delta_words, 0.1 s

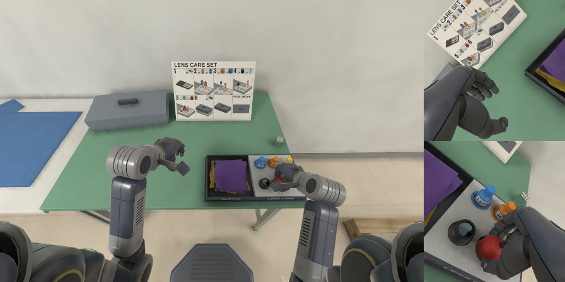R 267 607 275, 1 100 1, -1 -1 100, 38, tips 15 18 124, 21 70 125, 4 72 125, -13 65 122, -28 67 109. L -123 496 304, 2 100 9, -26 9 -96, 44, tips 15 -17 124, 21 -76 125, 4 -77 125, -12 -77 122, -28 -79 109. Base. Head 0 52. Camera 1499, 0 78 62, 100 0 0

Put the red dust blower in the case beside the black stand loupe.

R down 3 close 16t500507499i500494499m500497500l500500500 L right 0 tipaway 0 open 1t500500500i500500500m500500500r500500500l500500500 B500500500 E500499
